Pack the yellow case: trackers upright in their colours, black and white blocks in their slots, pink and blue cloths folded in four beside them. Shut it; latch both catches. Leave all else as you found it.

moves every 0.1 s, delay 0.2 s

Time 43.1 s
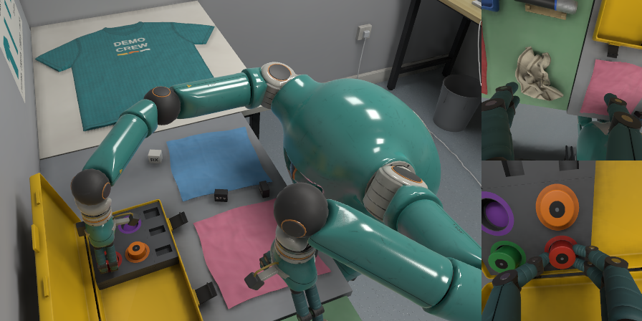C544 R425715390494600498535500406031t500475645i512524646m488522646e452660463 L519669341500600500452500588126t500575645i512426647m488426647e587638321

Rt500497500i500503500m500503500
Rt500497500i500504500m500504500
Rt500494500i500507500m500508500
Rt500495500
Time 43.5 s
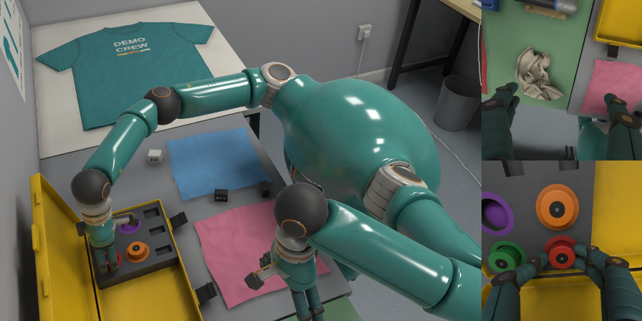C544 R425715390494600498535500406037t500472645i512526647m488525647e452660463 L519669341500600500452500588126t500575645i512426647m488426647e587638321

hold
hold
hold
hold
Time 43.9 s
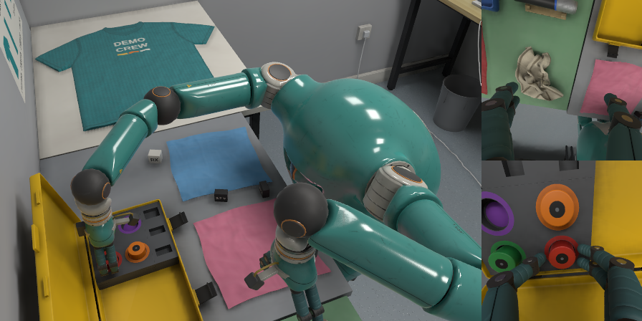C544 R424715390494600498535500406049t500467645i512533647m488532647e452660463 L519669341500600500452500588126t500575645i512426647m488426647e587638321

hold
R500498500t500501500i500498499m500498499
R500496500t500506499i500495499m500494499
R500493500t500502500i500498500m500498500
R501490501t500507499i500495499m500495499
R501487501t500499500i500500501m500501500
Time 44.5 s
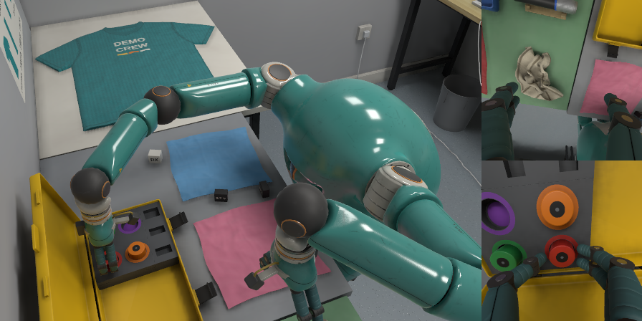C544 R424713390494600498535500406042t500470645i512529646m488529646e452659463 L519669341500600500452500588126t500575645i512426647m488426647e587638321

R500486503
R498487508499501499500t500497501
R497490515499502498500
R494493524499503497500
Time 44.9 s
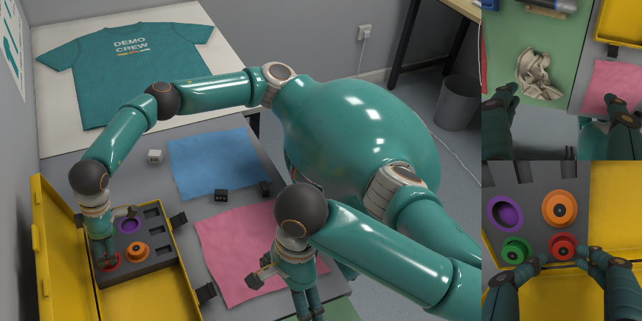C544 R424708392494600497535499406043t500470645i512529647m488529646e452656465 L520670341500600500452500588126t500575645i512426647m488426647e587638321

R492495531498504496500
R490497535497505495500
R490498537497505495500
R489499538498506495500
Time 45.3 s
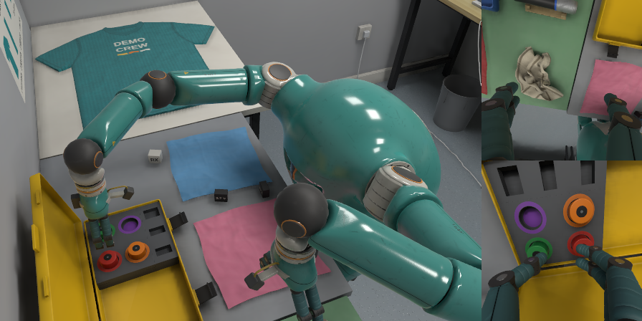C544 R421705405499600494529495405043t500469646i512530647m488529646e447656478 L519669341500600500452500588126t500575645i512426647m488426647e587638321

R486499538497507495500
R484500536495508495500
R481502534494509495500e499501535
R478504533494511495500
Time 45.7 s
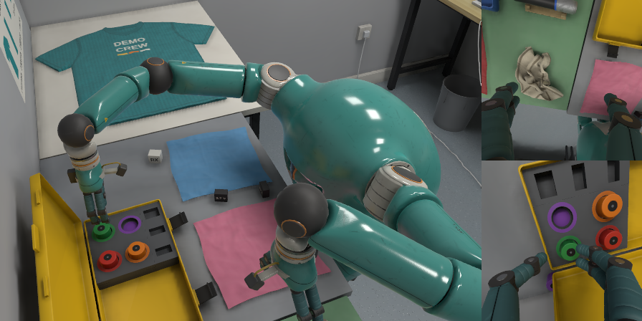C544 R416705421506599488518487403043t500469646i512530647m488529646e445657495 L520669341500600500452500588126t500575645i512426647m488426647e587638321

R476504531493513495500
R475506527493513495500
R475507521493512496500
R475509513494511497500
